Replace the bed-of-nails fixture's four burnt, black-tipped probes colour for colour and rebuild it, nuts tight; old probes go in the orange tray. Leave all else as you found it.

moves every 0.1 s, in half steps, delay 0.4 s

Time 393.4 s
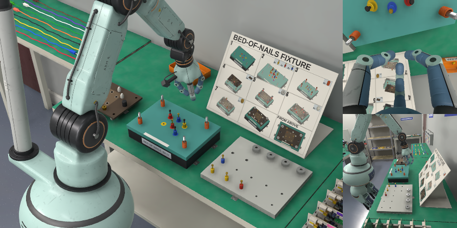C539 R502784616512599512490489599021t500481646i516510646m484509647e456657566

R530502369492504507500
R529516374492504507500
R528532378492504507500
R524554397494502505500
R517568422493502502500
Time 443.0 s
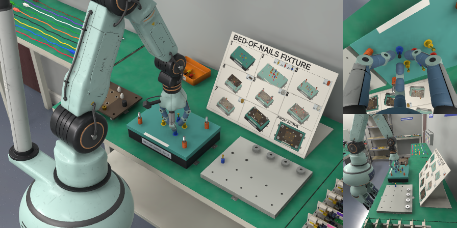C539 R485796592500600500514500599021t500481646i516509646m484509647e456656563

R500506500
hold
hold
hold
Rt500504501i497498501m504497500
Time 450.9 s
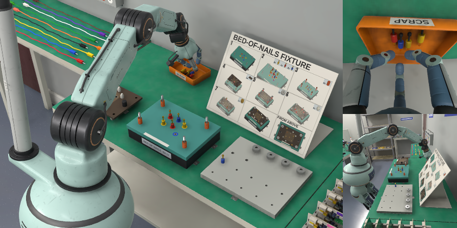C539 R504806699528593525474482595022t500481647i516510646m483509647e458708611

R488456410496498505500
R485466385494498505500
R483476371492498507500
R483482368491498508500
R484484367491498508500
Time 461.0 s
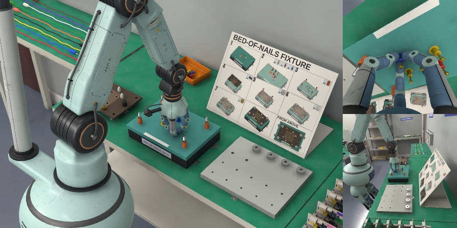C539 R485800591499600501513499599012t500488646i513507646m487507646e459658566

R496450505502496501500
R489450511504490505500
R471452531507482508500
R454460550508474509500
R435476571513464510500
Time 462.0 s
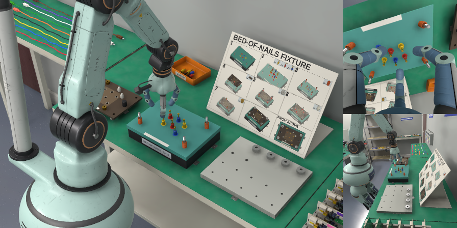C539 R470781607489599510483488598056t500464647i531518646m469518646e445650558

R424514583528454509500
R434530573525460507500
R453550555522470504500
R470566535518478503500
R487560517513486503500
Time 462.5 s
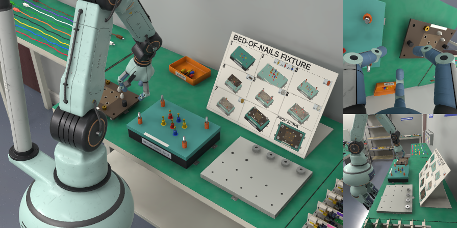C539 R448782631472593524444464575056t500464647i531518646m469518646e445654568

R496544505507492500500
R501522498
R501508498502500501500
hold
R500500500500500500500
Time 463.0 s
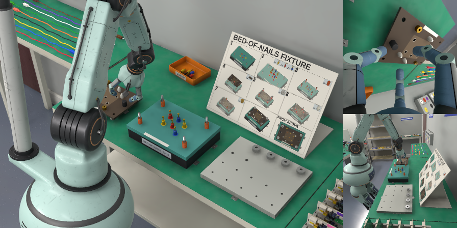C539 R440796640464589530432454557056t500464647i531518646m469518646e449663582

hold
hold
R498518503
R496534505
R494540505
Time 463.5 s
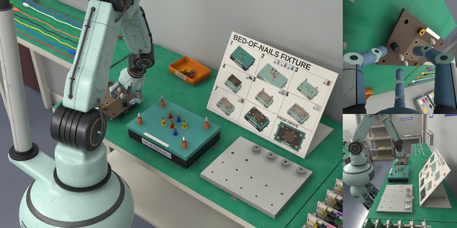C539 R440796640464588530432453557056t500464647i531518646m469518646e449664582

R495538504
R496530502
R496520502
R499510502
hold
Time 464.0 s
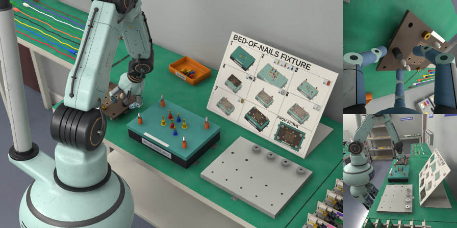C539 R439804641464588530432453557056t500464647i531518646m469518646e451669588

R500500500
hold
Rt500505500i496498500m504498500
R499500502
Rt500505500m504498500
R499500502t500505500i496498500m504498500
R498500503t500501500m504498500
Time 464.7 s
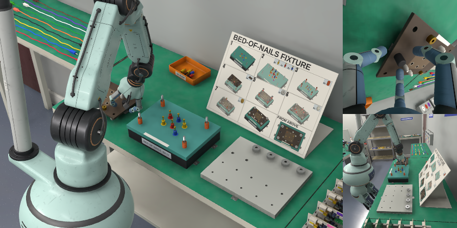C539 R438807641464588530432453557055t500464647i531518646m469518646e451671590

Rt500499500i496498500m504498500
R496500502i496498500m504498500
Rm504498500
R499500502i497498500m504497500
R499500502t500501500i497498500m504497500
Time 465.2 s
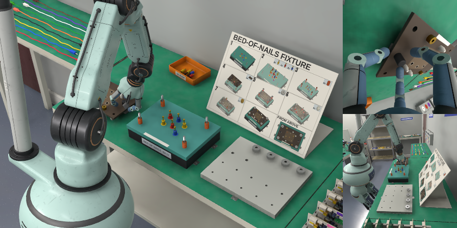C539 R438807641464588530432453557044t500469647i526515646m475515646e451671590

Ri497498500m504497500
R499500502i497498500m504498500
R499500502i497498500m504498500
Ri496498500m504498500
R499500502m504498500
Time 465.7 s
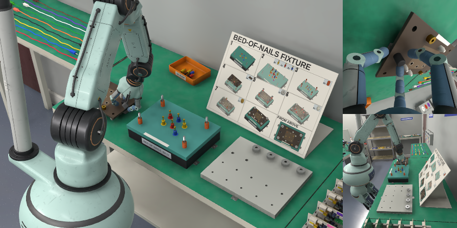C539 R437807642464588530432453557037t500467647i521512646m480511647e451671590

Ri501501500m504498500
Rm504497500
Rm504497500
Rm502499500
Rt500514496i485491493m515492491
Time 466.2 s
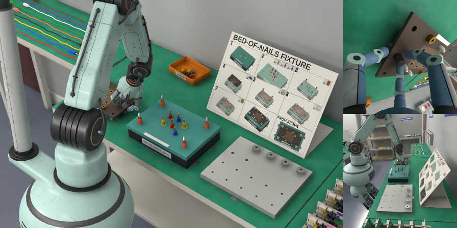C539 R437807642464588530432453557029t500467647i517510646m486508647e450671590

Rt500527489i471483481m528484477
Rt500531485i468481476m532481471
Rt500528487i474484480m530481473
Rt500523490i479487485m526482478
hold
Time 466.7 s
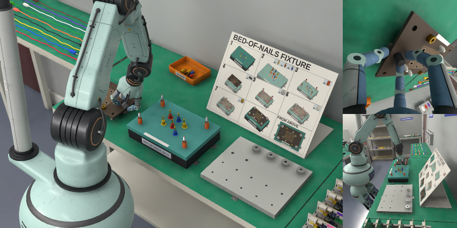C539 R437807642464588530432453557022t500470646i513508644m490507646e450671590

R500496500m525482478
hold
R500496500
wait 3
Rm525481478
hold
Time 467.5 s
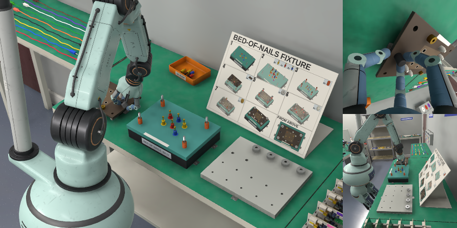C539 R437807642465589530432454557021t500471646i512508644m490507646e450671590

R500494500502500504500
R500492500504500505500
R503488500504500505500
R503484500504500505500
R500478500505500506500t500524490i476485482m527479475
R498474499t500526487i472483477m530477470
R501468498t500529486i469481473m533476465
R501462498t500530485i468480471m534475463
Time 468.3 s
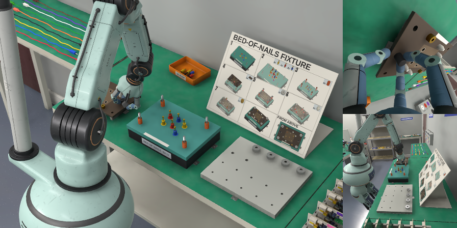C539 R437805642463587531433452556021t500471645i513509645m490507646e451670589

R501472498
hold
hold
R500498500505500504500
hold
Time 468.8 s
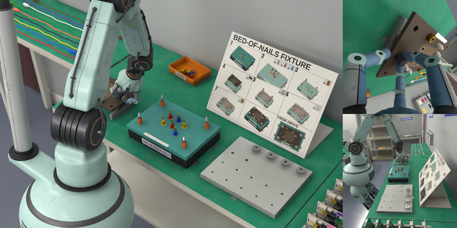C539 R437798642462587532433450556021t500472645i512509645m490507646e449666584

R500496500504500505500
hold
hold
hold
hold
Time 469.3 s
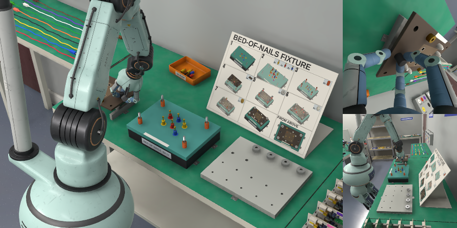C539 R437798642461586533434449555021t500472645i512509645m490507646e449666584

R501498498
Rt500529486i468480470m535476462
hold
hold
R500478500505500504500
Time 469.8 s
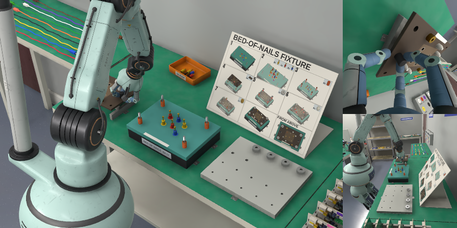C539 R437798642461586533434449555021t500472645i512509645m490507646e450666585

R501458498
R506436495505500504500
R512424491506500505500
R521430483
R531450473505500506500
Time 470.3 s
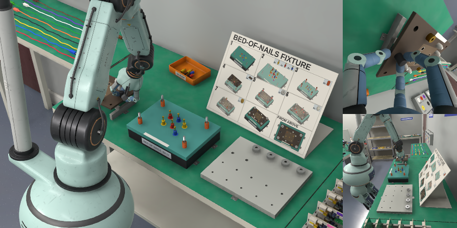C539 R437794642461586534434448555021t500472645i512509645m490507646e449664582

R545472461
R559488450505500504500
R576496437
R584498431
R587498426m535475461
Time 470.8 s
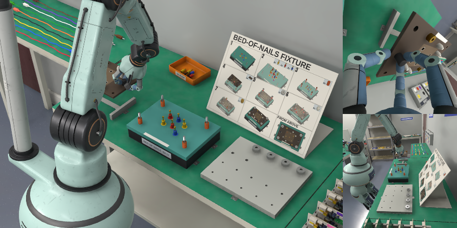C539 R446780635459584536435445553021t500472645i512509645m490507646e447656569

R587498426
R587498426
R589498424
R587500426
R586500428
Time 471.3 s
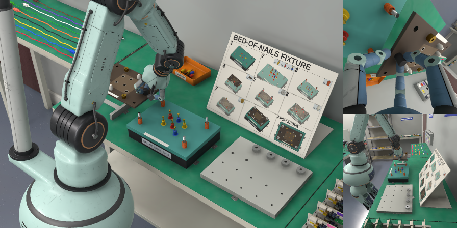C539 R466780618459583537436445553021t500472645i512509645m490507646e456655562

R589498427
R584500431
R573504438t499528487m536475460
R558510451
R536518470
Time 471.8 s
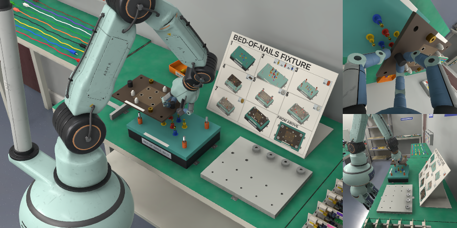C539 R492780596459583537436445553021t500472645i512509645m490507646e466658555

R515522487
R506516495
hold
hold
hold
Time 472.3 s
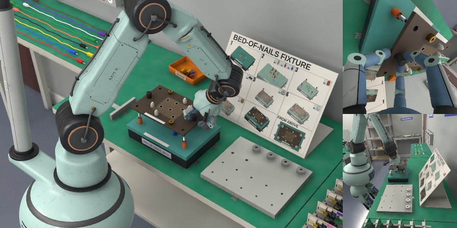C539 R503784587459583537435445553021t500472645i513508645m490507646e476663552

R499500502500500503500
R500502503
R502504501502502501500
R500504500
R498506499
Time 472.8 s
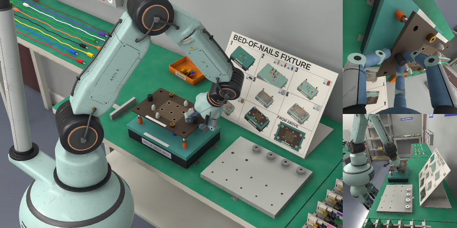C539 R503785587459584536435446553021t500472645i513508645m490506646e476663552

R500510500
R501512498
R500512500
Rt499528488i468481470m536475459
hold
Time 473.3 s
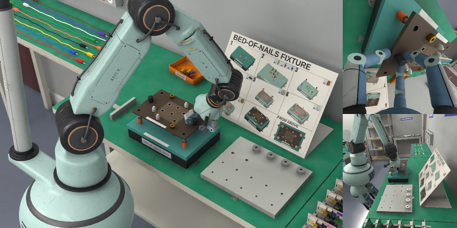C539 R503787588460584536435446554021t500472645i513508645m490506646e477664552

hold
R501500498
R501504498
R501506498
R500508500
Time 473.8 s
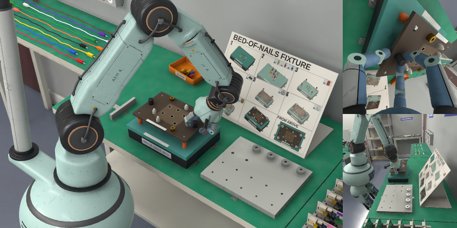C539 R503789588460584536435446554021t500471645i513508644m490506646e479665553

R500508500
R500508500
R500510500502500501500
R500512500498500499500
Rt499527488m535475460
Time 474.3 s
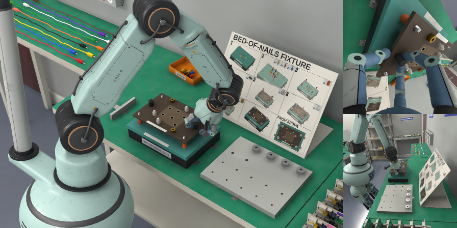C539 R503791588460584536435446554021t500472645i512509644m490507646e480666553

hold
hold
R500500500504500505500
R500494500
R501498498t499526489m536474459
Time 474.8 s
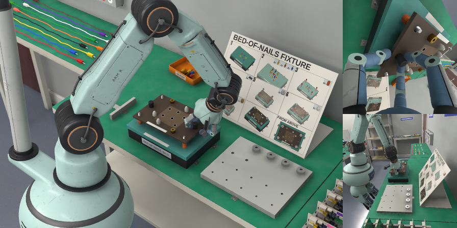C539 R503791587462585535434448555021t500473645i512510644m490508646e479666553

R501504498t499527488m536475457
R500508500
R500510500
R500512500502500501500t499527489i469480471m535475461
R500514500500500500500
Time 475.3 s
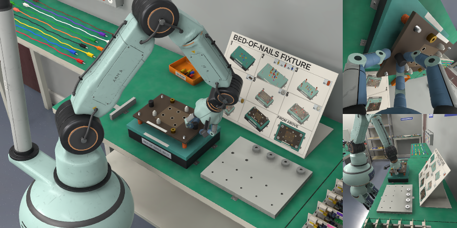C539 R503791587461585536435447555021t500472645i512509644m490507646e479666553

R497514500500500500500
Rt500529485i469478472m534478466
hold
hold
R500502500498500499500t500523489i474484480m528482476
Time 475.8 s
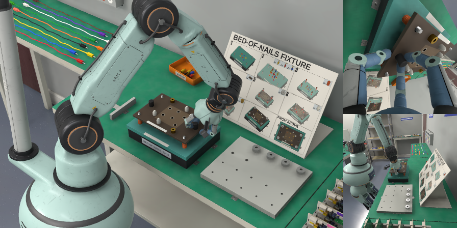C539 R503791587463586536434449555021t500473645i512511644m490508646e479666553

R503502500t500508498i490494495m511493494
R504502498t500498500i501500500m499500500
R506502495t500496500i502501500m497501500
R508502493t500497500
R508500493i500499499
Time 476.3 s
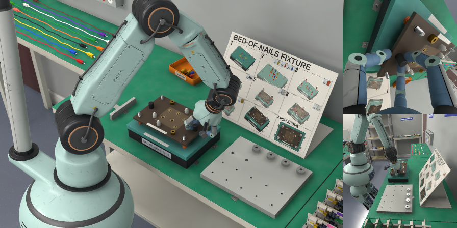C539 R503793587464587534434450556021t500473645i513510644m490508646e479666554

R506490495t500503500m501499499
R502476497t500506500i499498499
R501466498t500506500i498498499m502499499
R501460498i497498499m503499499
R511458496497506500500t500501501i503502501m494503500
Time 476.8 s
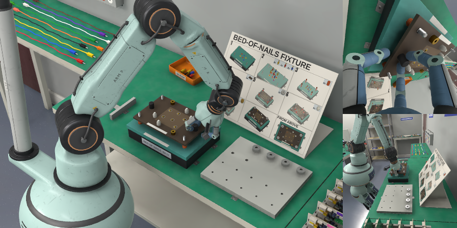C539 R505793586463586535434449556029t500470645i517512645m486510647e480666553

R526462490492512501500t500498501i506503501m490505500
R556480477485522503500i507503502
R582498465479532504500m493502500
R604514457472546504500t500498501i503501501
R615522452468558503500
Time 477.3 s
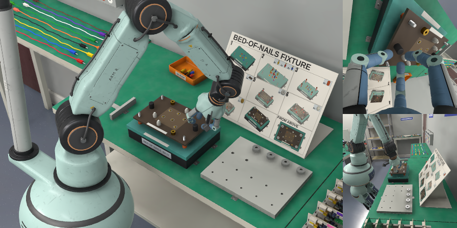C539 R509782584465588533438452562030t500475646i519513645m481512646e474661551

R620528449464568500500
R620530449464572498500i501500500
R620532449465574493500
R618532452466576492500
R619532450470574490500
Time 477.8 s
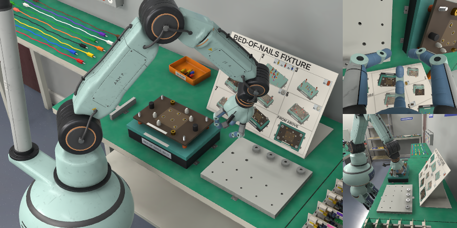C539 R535786573475594524474470592037t500473647i522514646m477513646e486670548

R619534450477570487500
R614538454481562485500
R600542459484552488500
R573546471490538490500
R543550483493522492500
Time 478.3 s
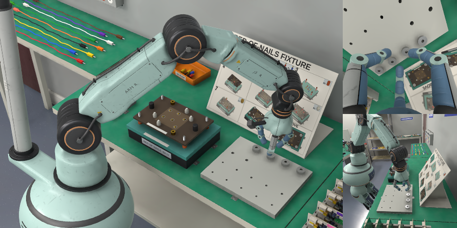C539 R571795558493600506544497590038t500473647i523514647m476513646e500686546

R518544493496510495500
R506536499
R499526502
R499516502
R500508500
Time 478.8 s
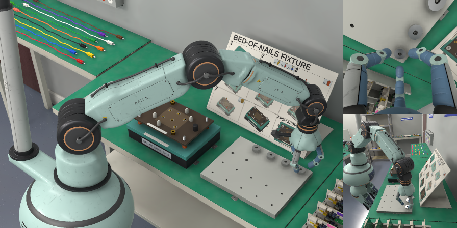C539 R585806552499600500564501577038t500473647i523514647m476513646e509702544

hold
hold
hold
R499502502t500506500i496497500m504498501
R499504502500498500500
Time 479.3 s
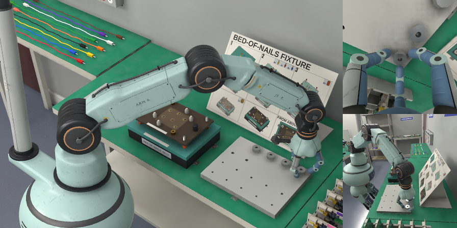C539 R585810552500600500564500577038t500473647i523514647m476513646e510704544

Rt500506500i496497500m504498500
R498500499500498500500t500506500i496498500m505497500
R498500499500498500500t500506500i496498500m505497500
R500500500500498500500t500501500i496498500m505497500
R502500501500498500500t500502499i498499499m502499499
R502500501500498500500t500506497i494497497m506497497
R500498500500498500500t500509496i492495495m509495495
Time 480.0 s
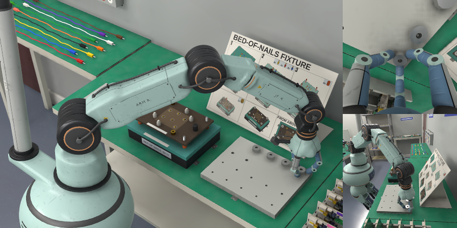C539 R584811552500600500563500578024t500481647i518510647m482510647e509704544

R500492500
R500482500
R499472502500498500500i493496497m508496496
R489460504500490500500
R475450506500478500500
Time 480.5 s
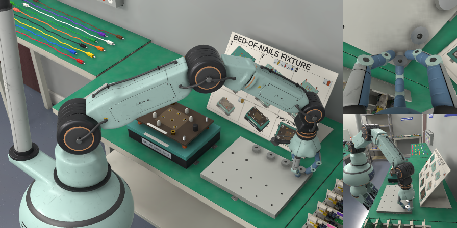C539 R585810552500600500562500579022t500482647i517510646m483509647e509704544

R442448516500458500500
R410452524500438500500
R387458529499420502500
R377466532499406502500
R376472533499398502500
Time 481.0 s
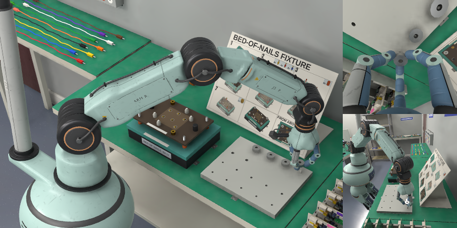C539 R581800553500600500552500586022t500482647i517510646m483510646e504692545

R377472532499392502500
R383472531500392503500
R382472532499392504500
R380472531499392502500
R376472533499392502500
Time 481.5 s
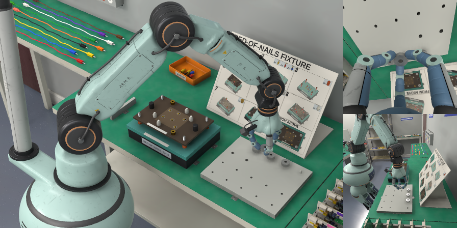C539 R550791561501600500472500596022t500482646i517510646m483510646e483668550

R373476533499398502500i492495496
R379480533500408503500
R391490530500426503500
R410502524500446503500
R445518516500466503500
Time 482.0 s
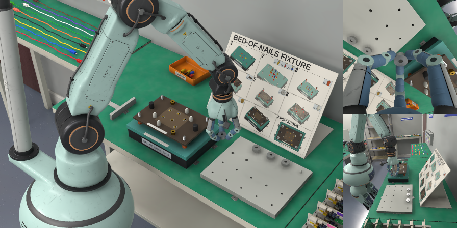C539 R513783570501600500402501519022t500482646i517510646m483510646e460653551

R474526508500480503500
R492520504
R499508502500498500500
hold
hold
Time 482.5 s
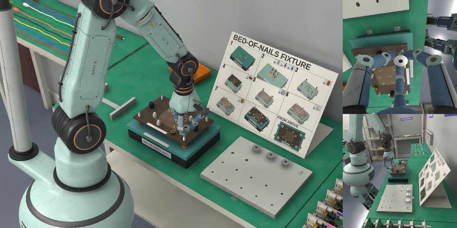C539 R493784575500600500404500473022t500482646i517510646m483510646e451650551

R502504501
R503510500
R503514500
R500512500
R500510500
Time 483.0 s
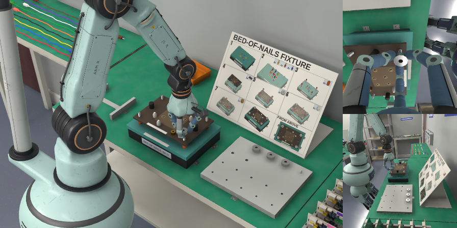C539 R493786576500600500404500472022t500482646i517510646m483510646e452650552

R500508500
R500506500
R500502500
hold
hold
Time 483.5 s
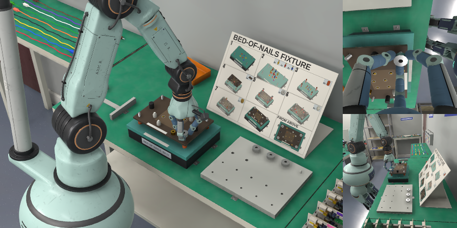C539 R493789576500600500404500472022t500482646i517510646m483510646e454652553

R500502500500502500500
R500506500
R497510500500504500500
R497508500500514500500
R500504500500554500500
R498502499500596500500
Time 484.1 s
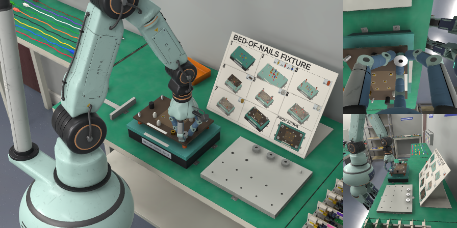C539 R493790576500600500404500473022t500482646i517510646m483510646e455652554

R497500500500616500500
R497500500500618500500
R499500502500620500500m506495497
R499500502500622500500
R499500502502622501500
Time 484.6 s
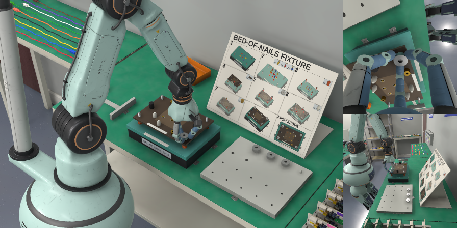C539 R493791576500600500406500533022t500481647i518509646m484510646e456653554

R499500502502620501500
R499500502500620500500
R499500502500620500500
R500500503500622500500
R500500503500620500500
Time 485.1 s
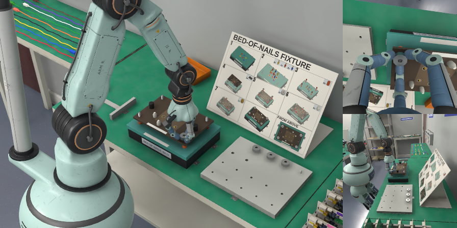C539 R493791575500600500477500597022t500481647i518508646m484509646e456653554

R500500503501620498500
R500500503501620498500
R502500501501622498500
R502500501500620500500
R502500501502618501500
